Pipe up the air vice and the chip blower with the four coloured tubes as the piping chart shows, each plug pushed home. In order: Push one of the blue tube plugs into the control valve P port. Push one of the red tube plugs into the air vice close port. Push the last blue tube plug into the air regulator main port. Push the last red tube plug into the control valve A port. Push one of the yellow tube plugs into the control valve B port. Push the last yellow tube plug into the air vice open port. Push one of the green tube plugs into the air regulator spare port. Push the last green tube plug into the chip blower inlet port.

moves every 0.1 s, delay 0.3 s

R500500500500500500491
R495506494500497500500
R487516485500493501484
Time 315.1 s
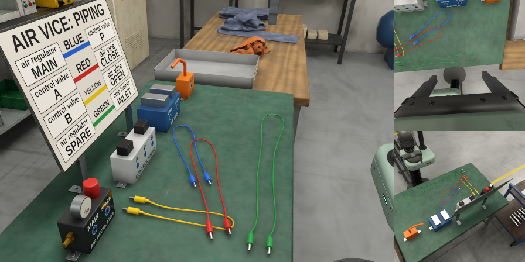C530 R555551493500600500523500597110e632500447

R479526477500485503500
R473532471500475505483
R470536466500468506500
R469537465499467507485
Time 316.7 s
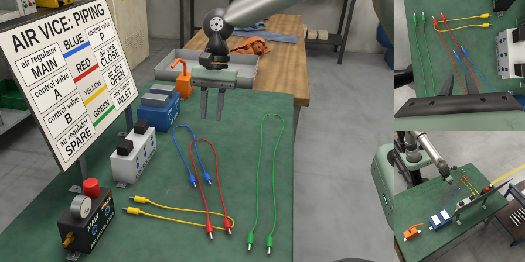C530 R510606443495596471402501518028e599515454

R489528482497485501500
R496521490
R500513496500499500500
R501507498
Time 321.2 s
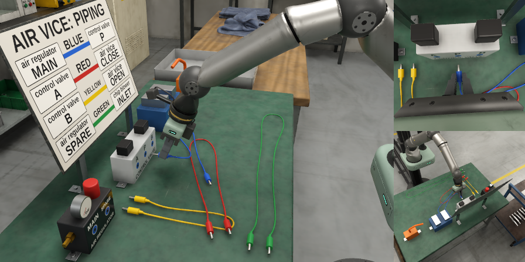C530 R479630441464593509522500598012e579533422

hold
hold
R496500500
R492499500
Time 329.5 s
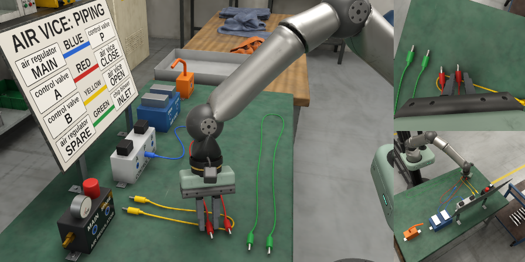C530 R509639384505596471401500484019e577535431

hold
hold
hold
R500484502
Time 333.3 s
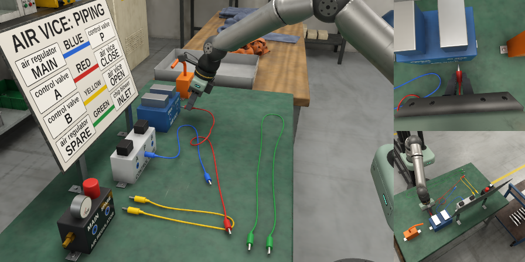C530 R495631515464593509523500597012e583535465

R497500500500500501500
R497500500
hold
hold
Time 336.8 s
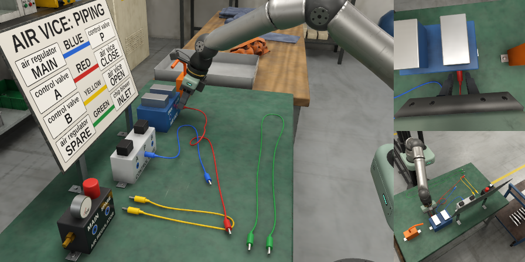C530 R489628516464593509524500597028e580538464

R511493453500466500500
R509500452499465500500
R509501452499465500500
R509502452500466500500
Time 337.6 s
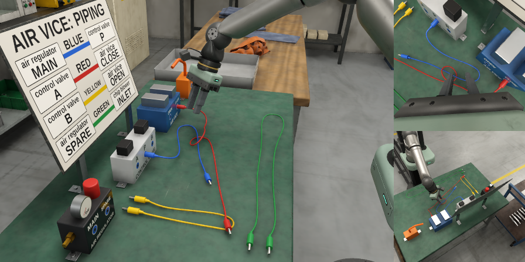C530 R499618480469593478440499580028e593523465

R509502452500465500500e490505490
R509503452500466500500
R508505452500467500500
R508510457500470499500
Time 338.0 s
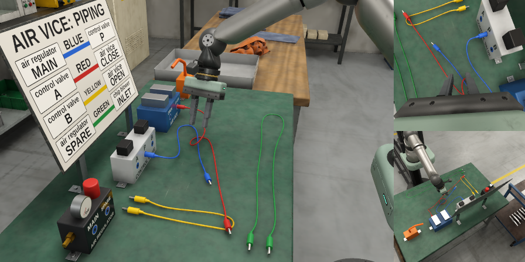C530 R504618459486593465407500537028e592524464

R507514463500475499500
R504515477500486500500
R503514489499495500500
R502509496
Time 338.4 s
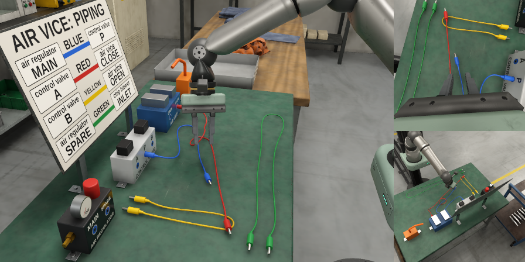C530 R507621438505593463401500487028e586528458

R500505499
hold
hold
hold
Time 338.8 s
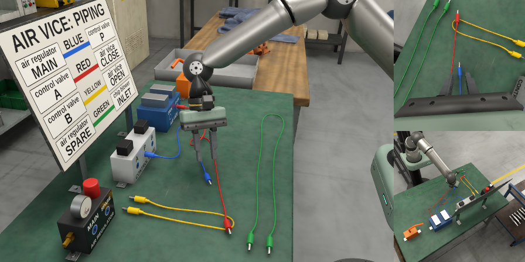C530 R509627431510592463403500474028e583531457

hold
hold
R501500500
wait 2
R500502499501500500497
R501511496
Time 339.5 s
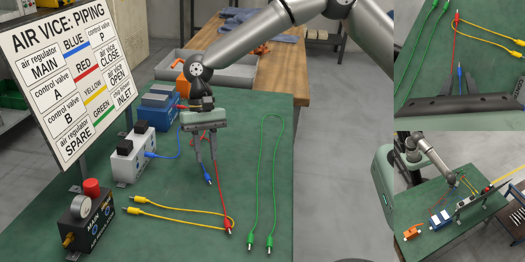C530 R509627431510592463403500474028e583531457

R502520492500501500500
R501524493
R500521496500501501500
R500515499
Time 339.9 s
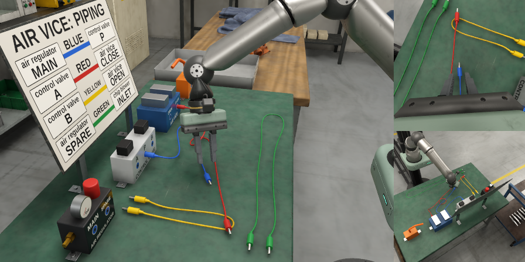C530 R509629430510593464403500474025e582531457

R500508500
R500504500
hold
hold
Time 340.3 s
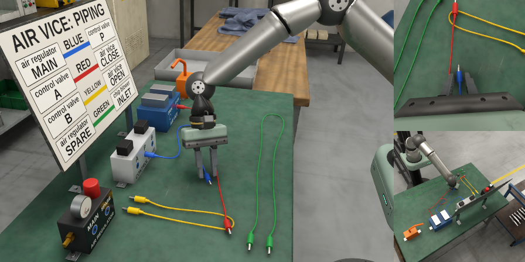C530 R510638428509593464403500476025e580534457

R500500500500500500475
hold
hold
hold
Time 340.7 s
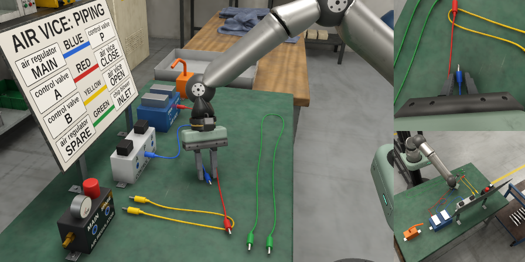C530 R510639428509593464403500476025e579535457

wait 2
R499485499501501499500
R498469496501504499500
R493464488500515497500
R486468479500526494500
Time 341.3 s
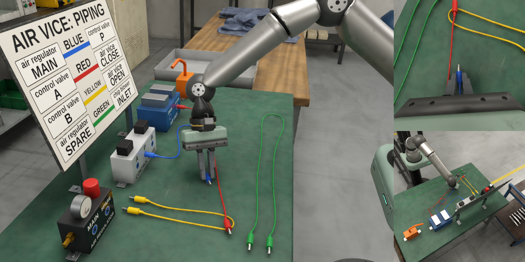C530 R510639428509593464403500476012e579535457

R480477471500531493500
R477487466499533493500
R475495464498533493500
R475499463498533494500
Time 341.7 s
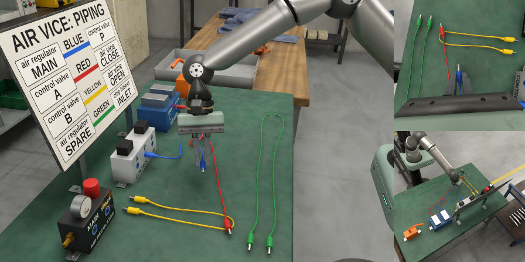C530 R505624421504593463400506504012e583529452

R475500463497534494500
R476500464495533494500
R476500464495533495500
R476500464495533496500
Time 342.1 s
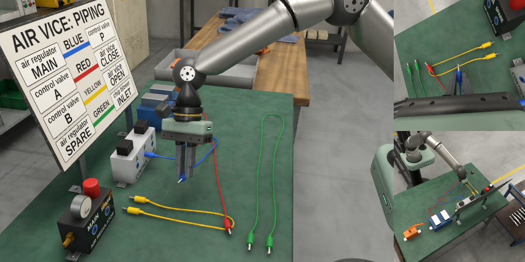C530 R494622405494592460417517552012e580531441

R475500463494533497500
R475500464493534498500e498508467
R474502465493534499500e499510464
R473506467493533499500
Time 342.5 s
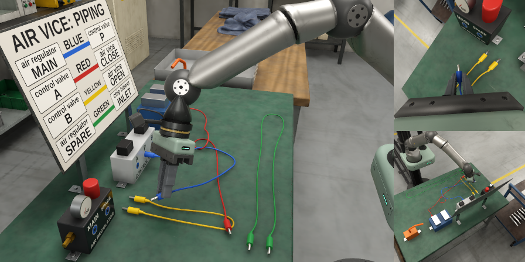C530 R483622388480589460454528584012e577534430

R472514476493531500500
R473521485494528501500
R476519495496518501500
R481513502499507501500
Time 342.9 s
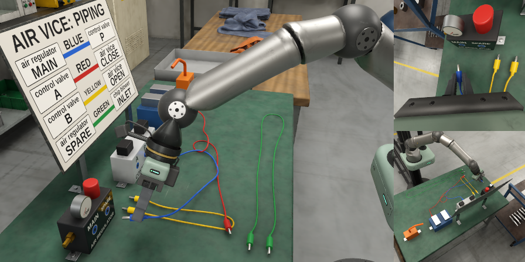C530 R471624373463586465501538592012e576540414

R488507505
R494502502
hold
R499500500
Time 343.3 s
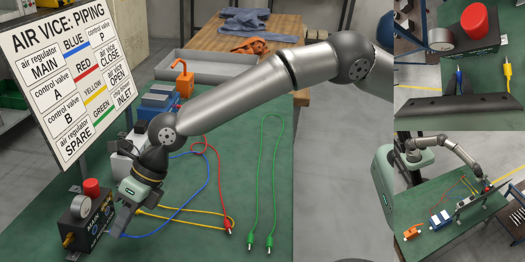C530 R461631372455584470521542588012e572550407

hold
hold
R496500502
R492500503
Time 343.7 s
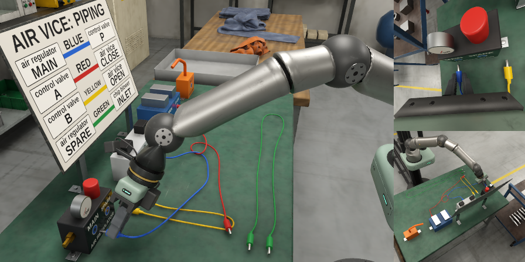C530 R460631372454584470521542588012e571552407

R491501503
R491501503
R489500503
R486501503500501501500
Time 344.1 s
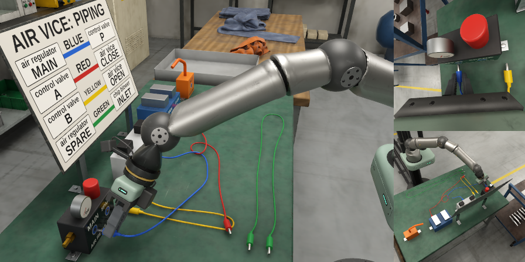C530 R458631373455584470521542588012e570554407

R481501505500502503500
R479501505
R478501505501501504500
R482501504
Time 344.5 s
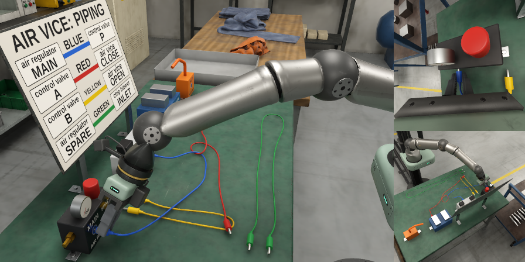C530 R455631373455584470522542588012e567560408

R489501502500502505500
R495501501
R499500500500501503500
R502500500500500501500
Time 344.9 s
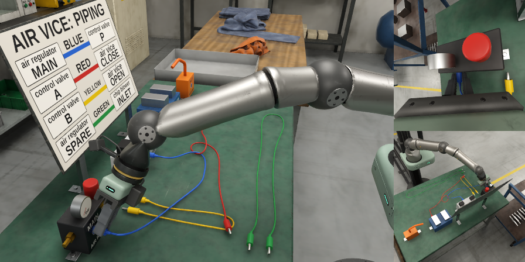C530 R454631374457585471522542588012e565565409

R502500501
hold
hold
R500500500500500500500
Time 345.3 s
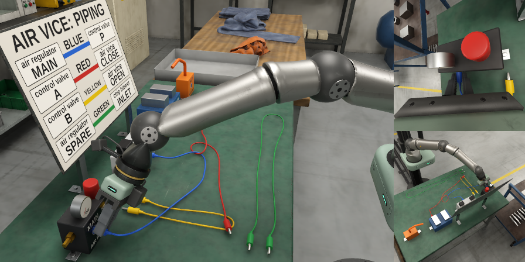C530 R454631374455584470521543588012e566561409

hold
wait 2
R501500499500500500516
hold
hold
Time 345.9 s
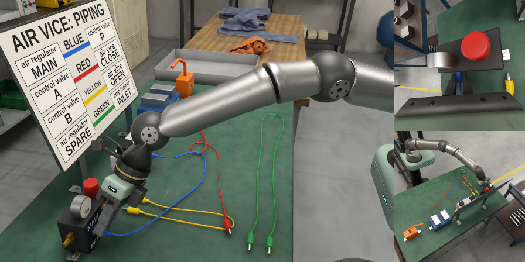C530 R454631374454584470521543588012e567561409

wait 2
R500499500
R503495503
R510483508501499500500
R519474511502493499500
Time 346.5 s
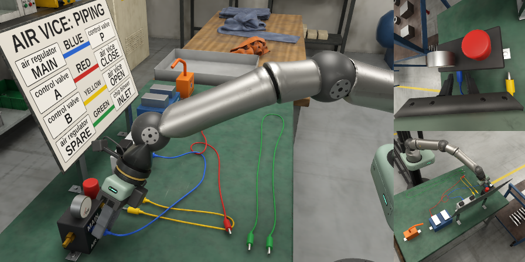C530 R454631373455584470521543588028e567561409

R528475513505480499500
R534482514507470500500
R538487512508466500500
R539493510508465501500
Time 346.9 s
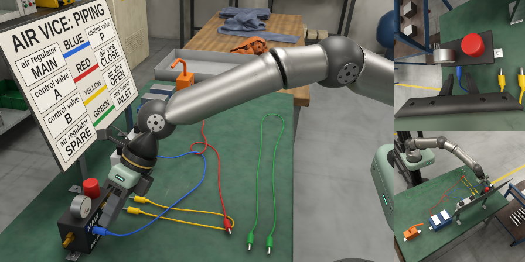C530 R459624376456584469517542589028e570552411

R539498509507465502500
R539500509507465503500
R540501509507464504500
R540501509506464505500
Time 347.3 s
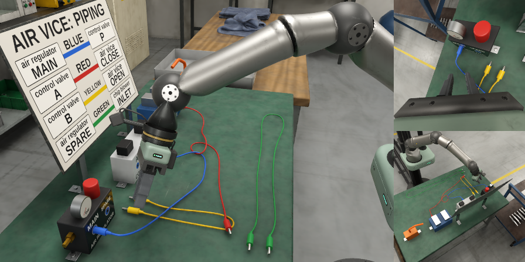C530 R475618382473588462471531591028e575539421

R539501509505465506500
R539502509505466506500
R539503508504465507500
R539505507502465507500e514486511
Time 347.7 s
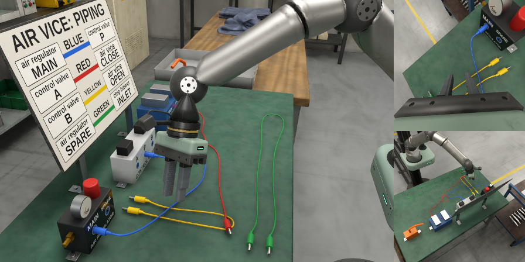C530 R492619386488591460425519564028e580530429

R538509506501466507500
R532512503501471506500
R518515500500483504500
R507515497500493501500
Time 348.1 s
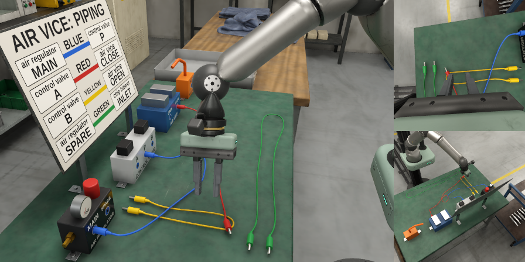C530 R510620389499592462402506517028e587523435

R502510497
R501504498
R500501500
hold
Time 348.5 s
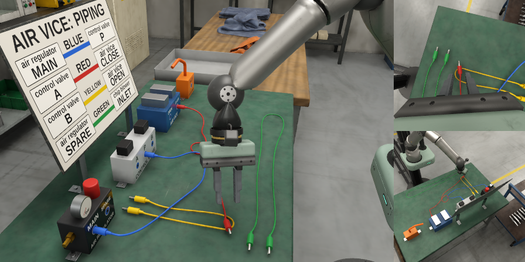C530 R519626389504593463401500488028e588522438

hold
R500500500
hold
hold
hold
R499500500
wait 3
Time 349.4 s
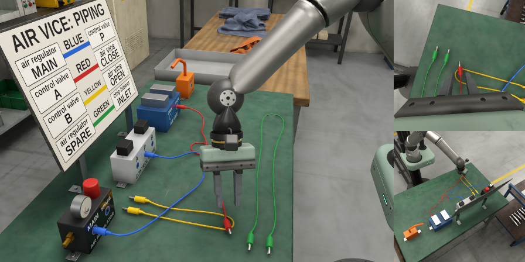C530 R520627389504593463401500488028e587523438

R500508494496499500488
R500517488493499499500
R500522492494499499500
R500521497495499500500
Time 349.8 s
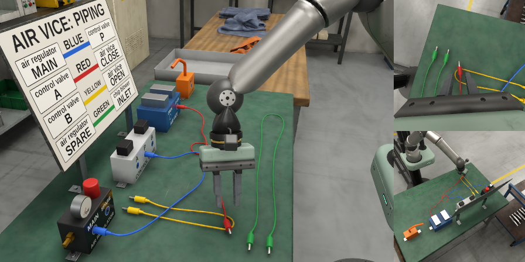C530 R519628389504593462401500488025e587523438

R500516500
R500510501
R500504500
hold
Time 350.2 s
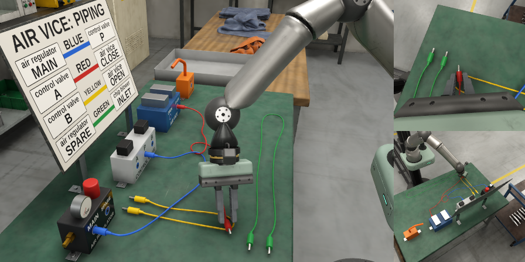C530 R519637386506589454401500486016e582529441

hold
R500500500500500500484
hold
hold
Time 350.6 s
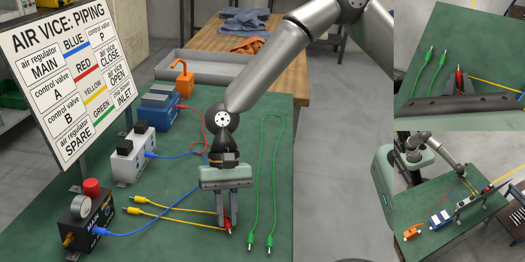C530 R519639386506589454401499486016e580530442

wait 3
R499485501500502500500
R497469503500506500500
R491466510501517500500
R484472518502528499500
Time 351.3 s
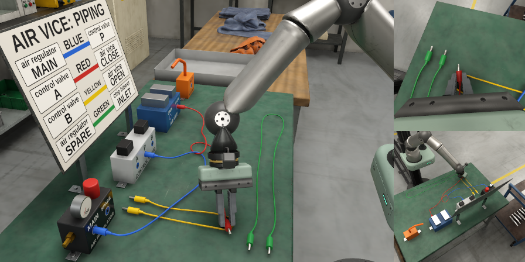C530 R519638386506589454401499486012e580530442

R479480523502533499500
R476488526501535500500
R475495528501535500500
R475498529502535499500
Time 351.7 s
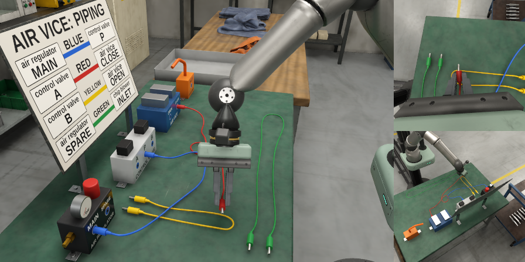C530 R515625390495589456401500512012e589522441

R474499529502535499500
R473500529502534499500
R474501529501534499500
R474502528501535499500
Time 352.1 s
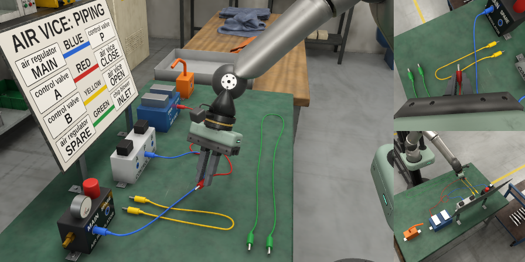C530 R504622403474590466421500562012e593518437

R474503528501535498500e489514468
R473506526501535498500
R473512521500535499500
R474518517500532499500
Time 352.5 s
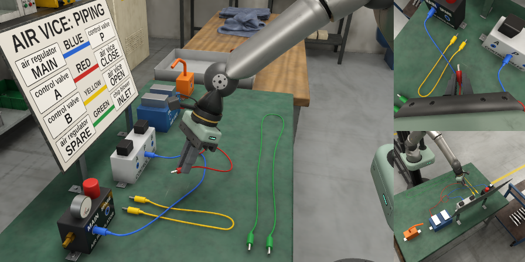C530 R492622416462591485464500593012e591520428

R477518511500521499500
R481514506500510500500
R488507504
R494503502
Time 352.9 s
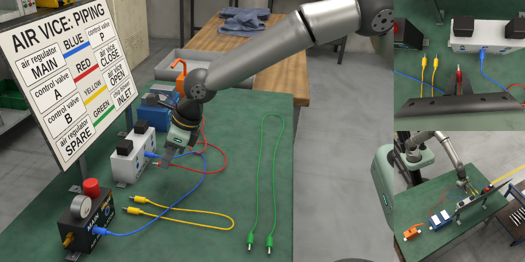C530 R480627426463593505515500599012e583532414

hold
R499500500
hold
hold
